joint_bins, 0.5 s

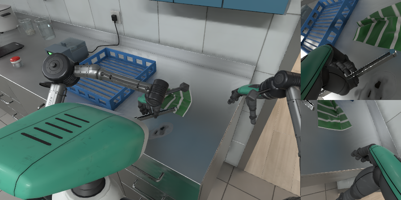R joints 122 51 -79 76 110 -80 -27, 633 -228 124, 0 0 -100, 57 82 0, 96, tips 15 -12 123, 21 106 124, 4 106 126, -13 107 122, -28 104 102. L joints 149 23 -108 108 97 -104 128, 499 73 78, 0 1 -100, -60 -80 0, 7, tips 15 -32 124, 21 -54 125, 3 -55 124, -13 -65 121, -28 -52 109. Torso joints 105. Camera 34 -266 652, 60 45 -66, 55 -83 -7

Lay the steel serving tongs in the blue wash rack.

128 128 128 128 128 128 128 255 128 128 128 128 128 128 128 128 128 128 128 128 128 128 128 140 167 126 131 115 126 80 0 128 128 128 128 128 128 129 129 128 128 129 128 127 129 128 128
